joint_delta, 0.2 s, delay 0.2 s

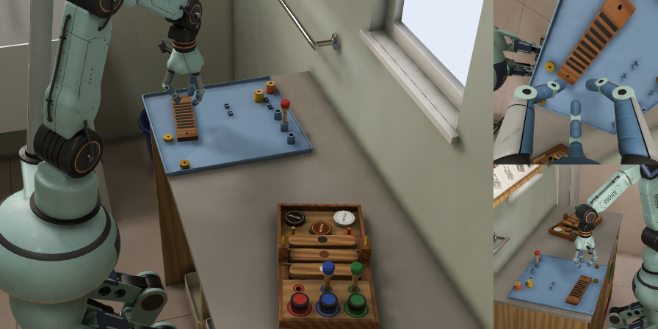R joints -38 1 117 -8 53 44, 292 227 121, 0 0 -100, 100 -3 0, 37, tips 0 -27 147, 23 13 147, -23 13 147. Torso joints 164. Base. Camera -55 -1416 1189, 24 75 -61, 95 -30 0

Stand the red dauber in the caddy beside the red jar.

R599573352519563385499t500500500i500500500m500500500 B500500500
